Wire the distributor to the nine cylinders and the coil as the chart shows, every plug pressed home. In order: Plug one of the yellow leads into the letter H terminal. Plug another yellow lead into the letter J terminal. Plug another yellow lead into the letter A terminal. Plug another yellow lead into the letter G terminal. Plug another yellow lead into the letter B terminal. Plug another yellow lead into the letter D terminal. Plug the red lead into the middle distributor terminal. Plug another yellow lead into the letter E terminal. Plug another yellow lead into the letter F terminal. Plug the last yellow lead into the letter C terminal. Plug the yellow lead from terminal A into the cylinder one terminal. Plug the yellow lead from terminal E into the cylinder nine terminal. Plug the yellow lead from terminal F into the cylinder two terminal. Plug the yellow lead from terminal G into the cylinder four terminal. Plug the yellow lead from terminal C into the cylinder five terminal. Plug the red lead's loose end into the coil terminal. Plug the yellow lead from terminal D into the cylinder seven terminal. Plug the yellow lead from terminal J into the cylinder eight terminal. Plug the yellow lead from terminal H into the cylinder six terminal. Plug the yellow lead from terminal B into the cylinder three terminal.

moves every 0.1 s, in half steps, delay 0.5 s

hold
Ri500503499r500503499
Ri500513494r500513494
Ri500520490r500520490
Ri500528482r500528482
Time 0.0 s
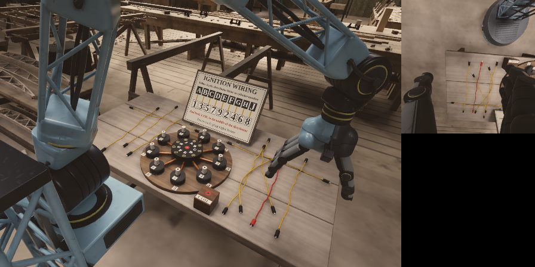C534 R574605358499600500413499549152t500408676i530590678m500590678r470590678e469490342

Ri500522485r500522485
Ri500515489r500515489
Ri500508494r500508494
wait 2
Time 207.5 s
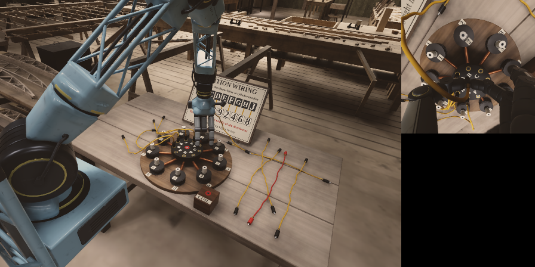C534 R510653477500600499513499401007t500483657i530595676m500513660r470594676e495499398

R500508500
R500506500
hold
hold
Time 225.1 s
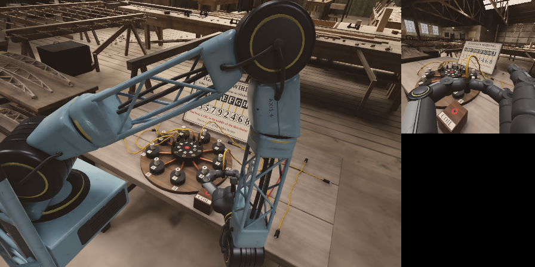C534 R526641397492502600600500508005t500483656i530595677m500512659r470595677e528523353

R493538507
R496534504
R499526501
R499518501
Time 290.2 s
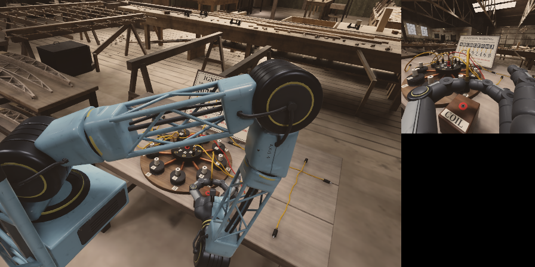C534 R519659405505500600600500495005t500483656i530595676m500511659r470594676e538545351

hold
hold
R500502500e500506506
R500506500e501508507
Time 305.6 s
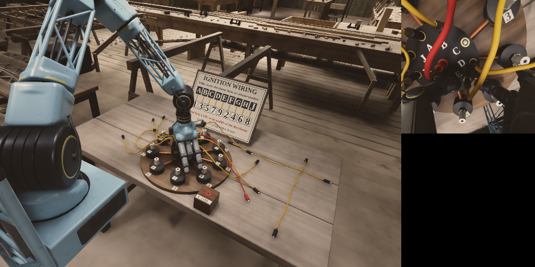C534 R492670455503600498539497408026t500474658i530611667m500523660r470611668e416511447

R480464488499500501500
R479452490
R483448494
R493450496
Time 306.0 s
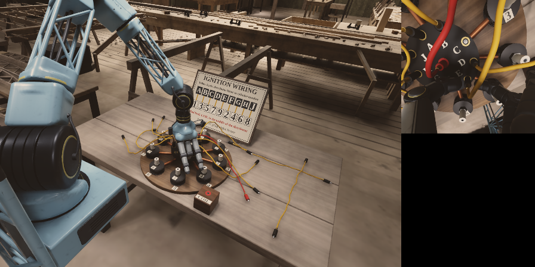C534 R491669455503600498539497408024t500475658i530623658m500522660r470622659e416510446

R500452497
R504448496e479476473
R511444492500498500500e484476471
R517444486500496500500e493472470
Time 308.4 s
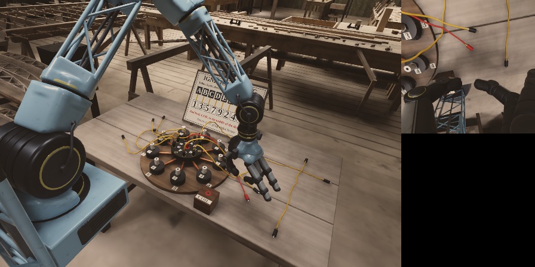C534 R545653405504600495571493430024t500475658i530624657m500522660r470625657e466501426

R556534457500488497500
R542528465500490497500e544530480
R532522475500492497500e531524486
R516516488e519514490
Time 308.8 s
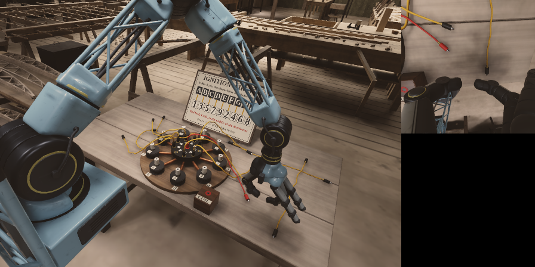C534 R566664388505600496580493440024t500475658i530624657m500522660r470625657e487510419

R509510495e510506493
R501512499e506506497
R499512501e506506500
R499510501e504506501
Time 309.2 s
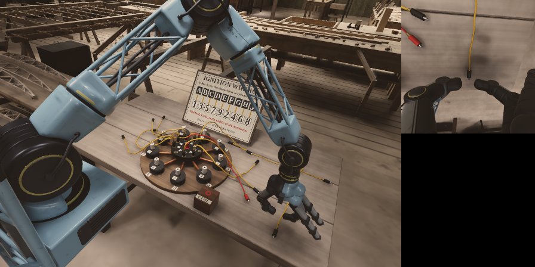C534 R577671379507600496584492447024t500475658i530624657m500522660r470625657e500517413

R499506499e503502500
Re501502499
R500500500
hold
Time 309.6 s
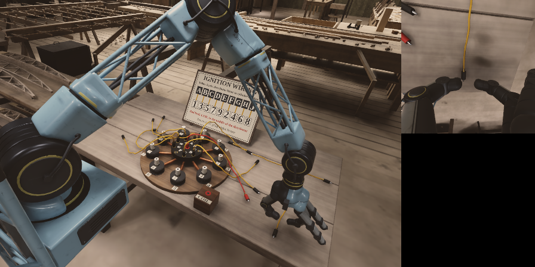C534 R581674376508600496586491449024t500475658i530624657m500522660r470625657e504519411

hold
R496512499499500501500
R494526497
R490538496497500500500
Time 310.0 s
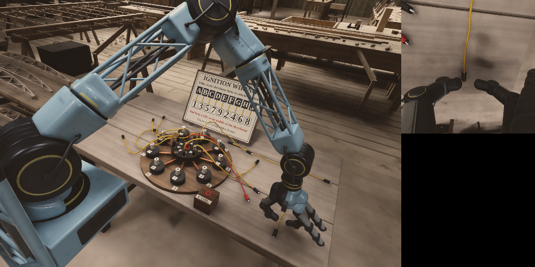C534 R580676376508600496586491449024t500475658i530624657m500522660r470625657e504520411

R490542493497502500500
R490544496499502501500
R496540499
R500532500
R499524501
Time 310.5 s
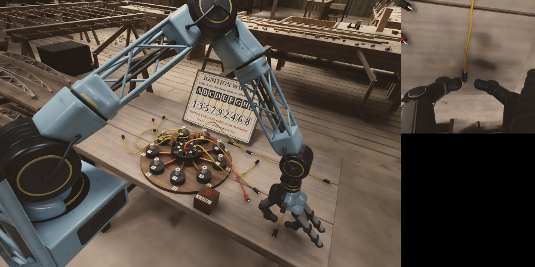C534 R580679376507600495586491449024t500475658i530624657m500522660r470625657e505522412

R500512500
hold
hold
Rt500502502m500496500
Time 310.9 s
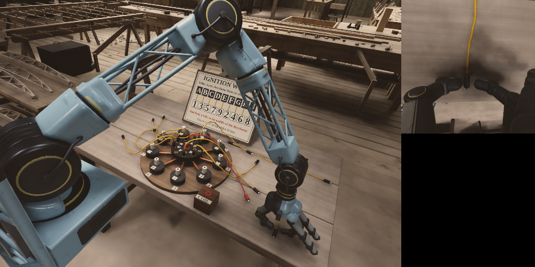C534 R578688375506600494585491449024t500475658i530624657m500522660r470625657e509528412

Rt500503502m500495500
Rm500495500
Rt500503501m500495500
Rt500503501m500495500
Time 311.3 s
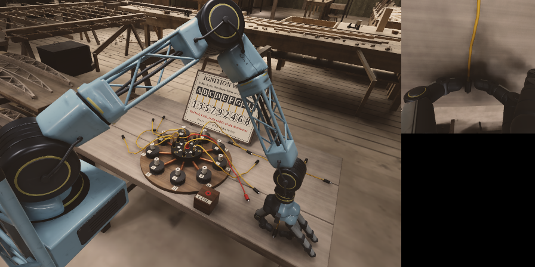C534 R578690375506600494585492449023t500476656i530624657m500522660r470625657e510529411

Rm500495500
Rt500503501m500495500
Rt500501500m500495497r500499501
Rt500507497i500497503m500486491r500494505
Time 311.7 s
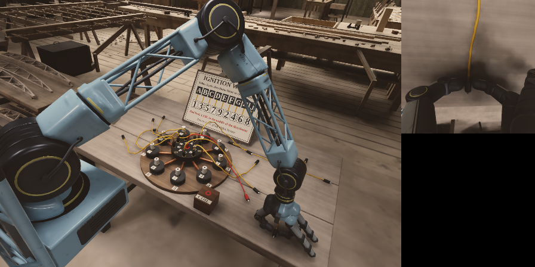C534 R578690375506600494585492449016t500479657i530624657m500518660r470625657e510529411

Rt500512493i500493506m500477484r500493506
Rt500514492i500491507m500475483r500493506
R501500499t500515492i500490508m500475484r500492506
R501496499i500493505r500492506
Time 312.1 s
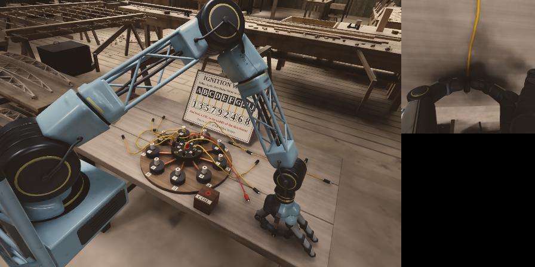C534 R578690375506600494585492449010t500481657i530624657m500514661r470625657e510529411

R500492500t500515492i500496503r500492506
R501480501r500492505
R503466503t500515492r500492505
R504452504r500492505
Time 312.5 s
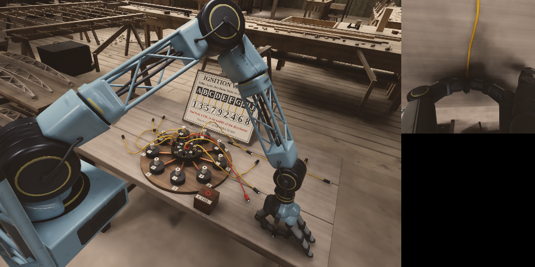C534 R578691375506600494585492449006t500482656i530615665m500511659r470618663e510529411

R504444507m500475483r500492504
R512434513
R518426519e464474521
R526414527i500499500r500495502
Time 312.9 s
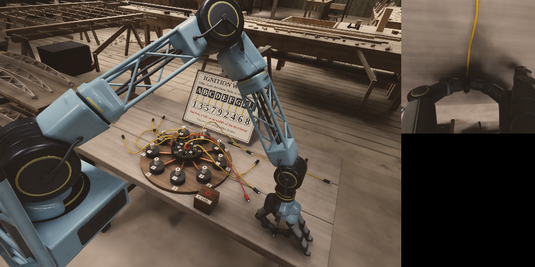C534 R578688375507600494585491449006t500483656i530608670m500511659r470608670e509528411

R530404535
R536396537
R539394540503498500500i500496502
R540394542504498499500i500493504e470470501
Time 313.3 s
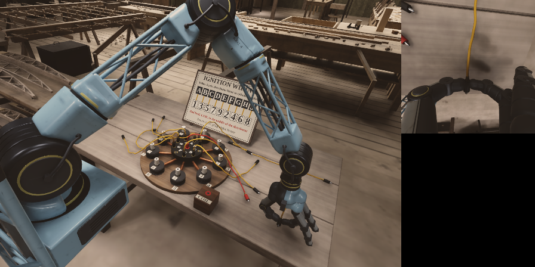C534 R580675377507600494585491449006t500483656i530609670m500512659r470599674e504521412

R542394543506498497500
R542396546506498497500i500495503
R544398549507498496500
R544400549510498496500
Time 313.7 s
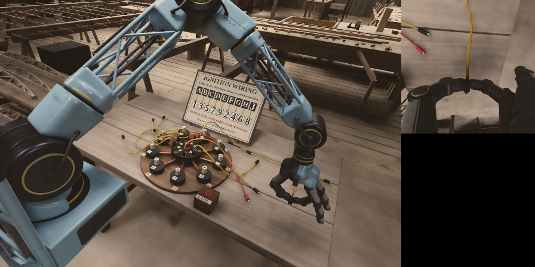C534 R587654384507600494585491449006t500483656i530607670m500512659r470595676e495514416

R544400552511498495500e492478483
R544400549513496493500e493480481
R544400552516496493500e498480477
R544400549516496493500
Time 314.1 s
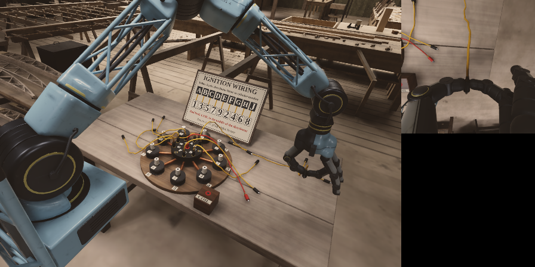C534 R596631394509600498586491450005t500483656i530600674m500511659r470595676e490508415

R543402548517496492500
R535416539517496492500
R521440522514498495500
R510462507511498495500
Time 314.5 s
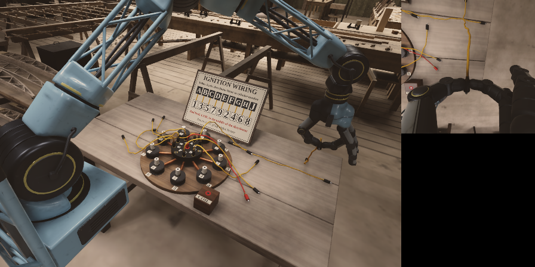C534 R606610405514599507587491451005t500483656i530599675m500511659r470595676e487503411

R504476501510498496500
R501484501
hold
hold
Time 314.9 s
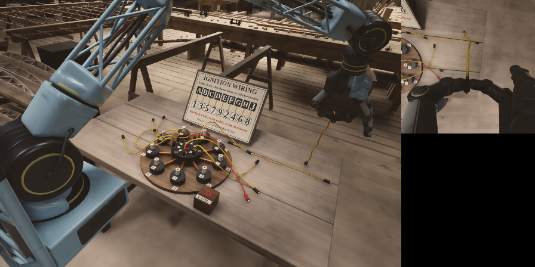C534 R614592414518597517587492452005t500483656i530599675m500511659r470595676e488499406

hold
hold
hold
hold
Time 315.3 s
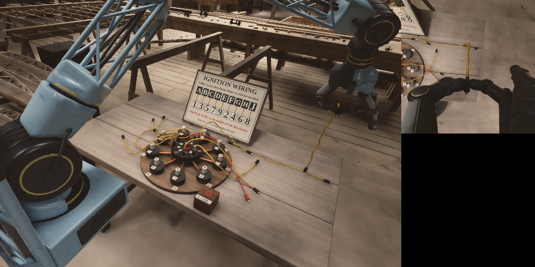C534 R615586415520595523588493453005t500483656i530599675m500511659r470595676e488496402

hold
R493500490503500497500
R486502480506500497500
R478500468510498496500
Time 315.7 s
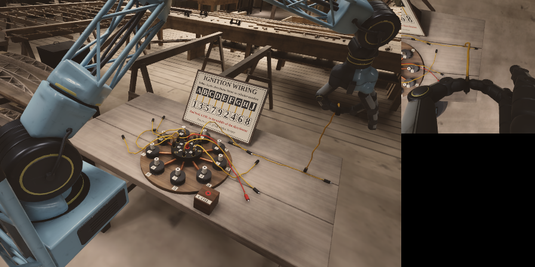C534 R615586415520595523588493453005t500483656i530599675m500511659r470595676e488496402

R473504457511496495500e478468471
R457512436516496493500
R442524417519496493500
R433528401521496490500
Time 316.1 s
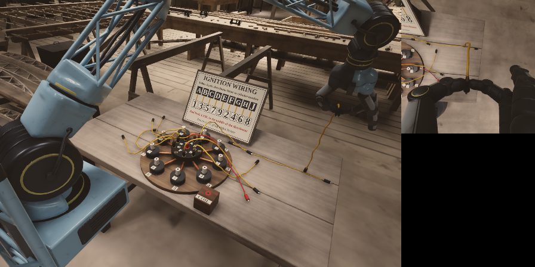C534 R615586414521595524588493452005t500483656i530599675m500511659r470595676e487495402

R433530398521496491500
R434530403521496491500e483466425
R434530403523496492500
R434532403523494492500
